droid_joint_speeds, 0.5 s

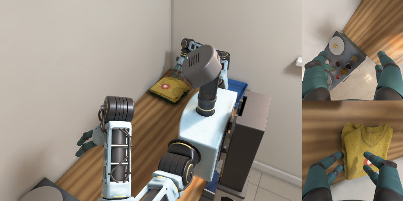R joints 71 88 -75 59 112 -92 -111, 379 -604 107, 9 36 -93, 14 92 37, 51, tips 18 -33 131, 19 33 131, -19 34 131, -19 -33 131. L joints 169 82 -106 128 119 -115 85, 298 310 401, 42 3 -91, -75 -56 -37, 112, tips 19 66 131, 19 -66 131, -19 -66 131, -19 67 131. Torso joints 627. Base. Camera -82 653 987, 37 -68 -63, -89 -45 -4

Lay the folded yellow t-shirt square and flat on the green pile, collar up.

[-0.02, -0.10, -0.01, -0.17, 0.03, -0.02, -0.07, 0.60, 0.000, 0.004, -0.001, 0.000, -0.005, -0.001, 0.000, -0.007, -0.001, 0.000, 0.004, -0.001, 0.00, 0.00, 0.00, 0.00, 0.00, 0.00, 0.00, 0.00, 0.000, 0.000, 0.000, 0.000, 0.000, 0.000, 0.000, 0.000, 0.000, 0.000, 0.000, 0.000, 0.000, 0.000, 0.000, 0.000]
